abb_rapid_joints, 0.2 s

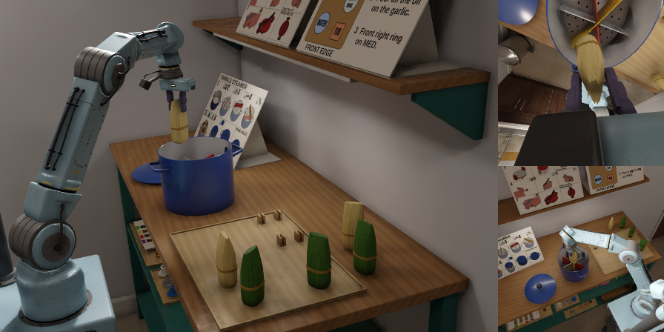R joints -28 28 24 66 -45 106 -23, 466 361 304, 0 -1 -100, 63 -77 1, 32. Torso joints 482. Camera 129 -1221 706, 31 88 -35, 93 -35 -5
MoveAbsJ [-27.6,28.3,24.5,66.5,-45.4,106.5,-23.2], vmax, fine, tool0;
g_MoveTo 31.7;
Set_torso [481.6];

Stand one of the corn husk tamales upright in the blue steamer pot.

MoveAbsJ [-31.2,31.5,25.2,62.2,-47.5,107.7,-20.8], vmax, fine, tool0;
g_MoveTo 22.2;
